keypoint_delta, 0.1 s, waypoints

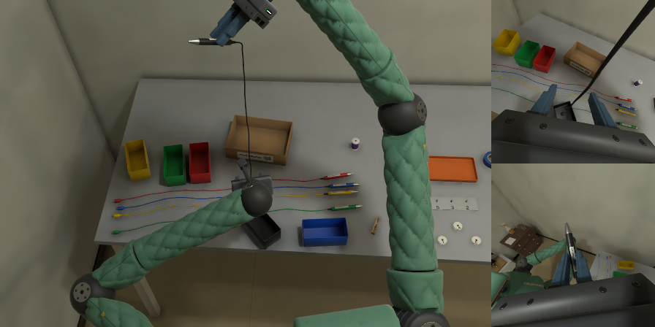R -96 742 871, -71 57 -42, -51 0 86, 13. L -63 1311 904, -10 64 76, 99 0 14, 60. Camera 2349, -5 81 59, 100 6 0

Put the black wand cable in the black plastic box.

R500501500495499511507500490 L500500500461500494540499506
